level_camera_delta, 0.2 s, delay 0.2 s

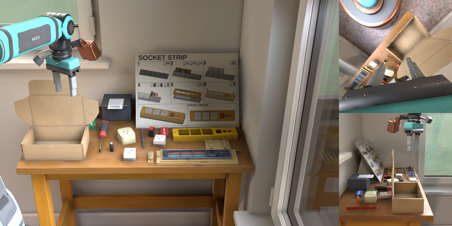R -351 654 1399, 0 100 2, -84 -1 54, 57. Base. Camera 918, 0 47 88, 100 0 0

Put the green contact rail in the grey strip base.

R611508507516520488455 B500500500
